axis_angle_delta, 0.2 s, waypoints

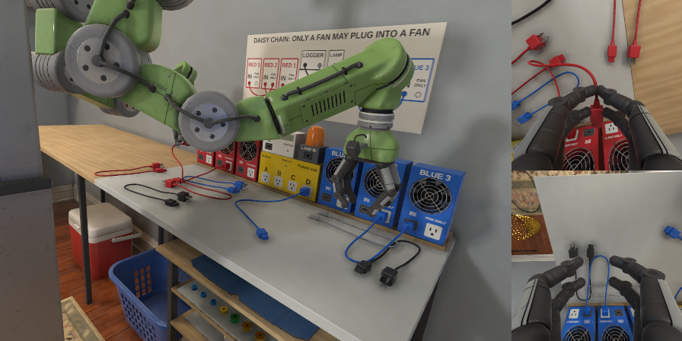R 371 -455 153, 9 0 -100, 0 100 0, 37, tips 18 -26 146, 18 27 146, -18 26 147, -18 -26 146. L 498 316 132, -1 0 -100, 28 96 0, 0, tips 18 5 148, 18 -7 148, -18 -15 146, -18 16 145. Base. Camera -190 -640 344, 75 62 -26, 65 -75 9

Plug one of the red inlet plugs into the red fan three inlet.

right position: 0.0 0.0 0.0; thumb: 0.0 0.0 0.0; index: 0.0 0.0 0.0; middle: 0.0 0.1 0.0; ring: 0.0 0.0 0.0
left position: 1.7 3.9 -2.5; rotation: 0.07 -0.04 1.00 8.0; thumb: 0.0 -3.2 -2.2; index: 0.0 4.3 -3.3; middle: 0.0 3.9 -2.5; ring: 0.0 -3.9 -2.4
base: 0.0 0.0 0.0
